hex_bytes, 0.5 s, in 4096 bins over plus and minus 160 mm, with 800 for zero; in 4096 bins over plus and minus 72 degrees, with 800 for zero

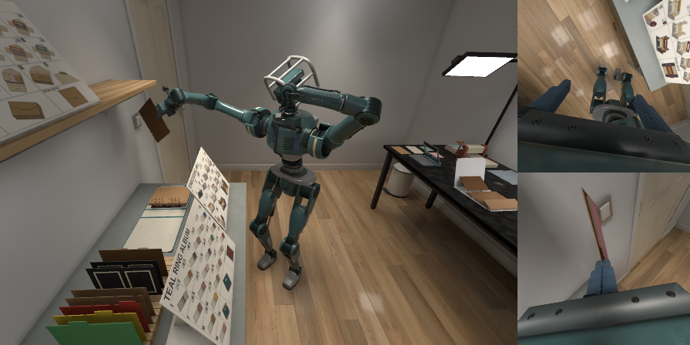R -532 368 1257, -69 58 43, 53 0 85, 0. L 118 379 919, 0 100 0, -75 0 66, 110. Base. Camera 1649, 1 50 87, 100 -2 0

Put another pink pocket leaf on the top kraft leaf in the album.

7787F08438497A98D1FF1800800800800800800000800800800
